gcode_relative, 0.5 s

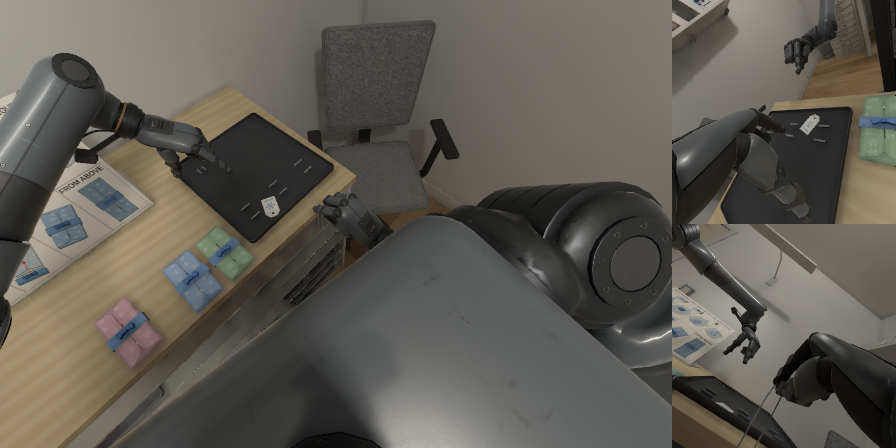R 337 -176 960, 88 23 -41, 40 11 91, 0, tips 15 41 123, 24 48 124, 6 45 63, -14 43 56. L 579 -14 980, 1 -7 -100, 48 87 -6, 71, tips 17 13 121, 29 -105 124, 6 -44 75, -13 -40 67. Base. Camera 100 -38 1419, 36 -28 -89, -61 -79 0

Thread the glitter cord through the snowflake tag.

T1 G91 G1 X-1.5 Y-2.3 Z33.1 A1.6 B-3.4 C9.5 S0.0
T2 G91 G1 X-23.1 Y-20.7 Z-13.0 A0.3 B-0.9 C1.8 S42.6
T2 M100 (thumb) -0.7 -19.2 -1.4
T2 M100 (index) -2.4 24.1 -10.0
